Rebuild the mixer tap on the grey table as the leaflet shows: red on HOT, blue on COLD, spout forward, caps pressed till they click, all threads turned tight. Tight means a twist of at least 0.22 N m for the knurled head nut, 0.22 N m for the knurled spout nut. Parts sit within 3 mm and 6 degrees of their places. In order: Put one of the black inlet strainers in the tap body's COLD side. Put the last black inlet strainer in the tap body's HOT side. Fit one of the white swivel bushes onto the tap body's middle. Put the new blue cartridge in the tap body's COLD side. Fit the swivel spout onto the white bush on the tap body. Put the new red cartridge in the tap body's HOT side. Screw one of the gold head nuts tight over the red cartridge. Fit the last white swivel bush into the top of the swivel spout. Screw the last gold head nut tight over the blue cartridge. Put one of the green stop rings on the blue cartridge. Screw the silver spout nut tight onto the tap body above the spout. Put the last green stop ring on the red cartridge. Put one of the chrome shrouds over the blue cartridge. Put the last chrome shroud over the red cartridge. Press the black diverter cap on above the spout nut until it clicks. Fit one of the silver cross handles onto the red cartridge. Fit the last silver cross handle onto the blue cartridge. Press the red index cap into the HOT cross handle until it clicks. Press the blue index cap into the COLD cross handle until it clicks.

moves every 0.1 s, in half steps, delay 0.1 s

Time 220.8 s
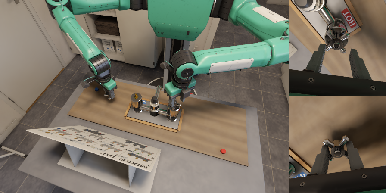C554 R449666379500600500429500570032e396584450 L529643345500600499589500545045e622585361

R561414475500520500500 L573504442500498500496
R568418469500522500500 L577520438
R574426468500524500500 L575532440e545516511
R576434468500524500500 L573538442e539518510
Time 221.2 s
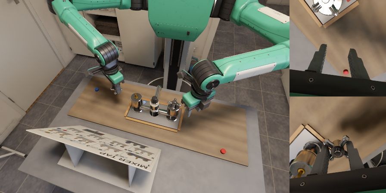C554 R464648372500600501442499581032e404574441 L545647331500600500589500546041e633587364

R576444468500520500500 L573540442e535522510
R570458472500516500500 L571544444
R561474475498512498500 L569546445
R548494481 L564548449
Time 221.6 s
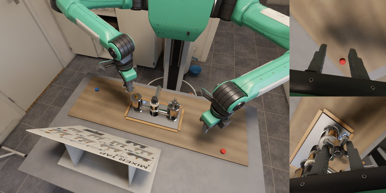C554 R479639365500600501453499588032e414569431 L561657318500600500589500546041e641593366

R532506487 L558544452498498500500
R515512496500500500500 L549540459
R502510500 L542534469
L531528477
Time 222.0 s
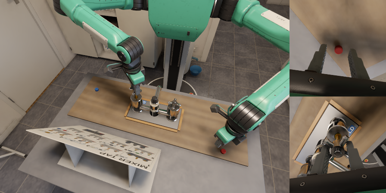C554 R484642363500600501453499588032e418570427 L573667308500600499588500547041e645597367

L520520484
L513514491500500500500
L506508497
hold
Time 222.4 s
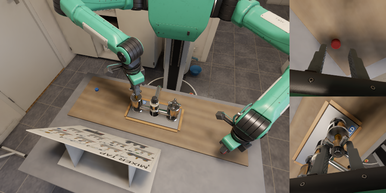C554 R484642363500600501453499588032e418570427 L576671305500600500588500547041e645599368

hold
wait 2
L498496504
R498498504 L496496504
hold
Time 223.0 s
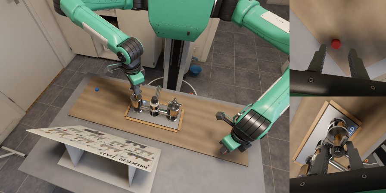C554 R483642363500600501453499588032e417570427 L576670305500600499588500547041e645599368

R498498504
hold
hold
R500508504 L498508502
R500516504 L496518500
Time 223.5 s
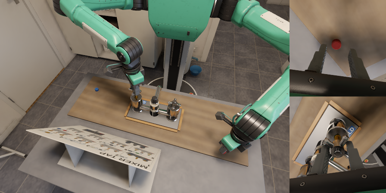C554 R483642363500600501453499588032e417570427 L576671305500600499588500547041e645600367

R500516502 L498526500
R500514502e505502494 L498528500
R500512502 L500522502
R500512504 L500516504
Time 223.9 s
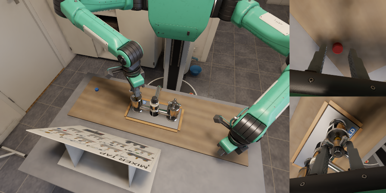C554 R483646363500600501453499588032e418571426 L575677305500600500588500547041e643602367

R500514504 L500510504
R500514502 L500506502500500500460
R498512502
R500508502
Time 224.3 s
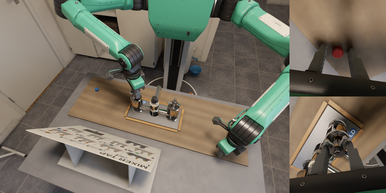C554 R483649363500600501453499588032e417573426 L575679305500600500588500547021e643603367

R500506502
hold
hold
hold
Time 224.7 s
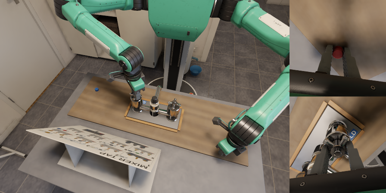C554 R483651363500600501453499588032e418573426 L575679305500600500588500547020e643603367

R498500502498500500513
hold
hold
R500498504
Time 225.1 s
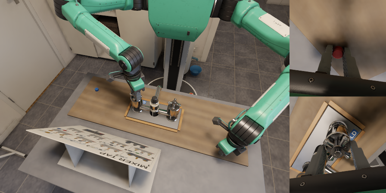C554 R483651363500600500453500588045e417573426 L575679305500600499588500547020e643603367

R500492504 L498492504
R498482504 L493484507
R489468509 L484472516e494484497
R476456517 L473460527
